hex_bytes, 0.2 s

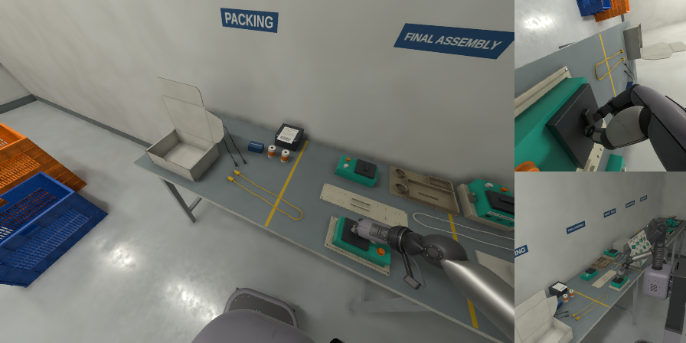R 322 544 203, 18 90 39, -89 -2 46, 3, tips 12 29 104, 13 50 105, 6 38 53, -8 36 47. Base. Camera 621, 0 77 64, 100 0 0

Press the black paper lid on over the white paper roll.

800800800800800800E947FE7D280080282C802800800800800800800800800800
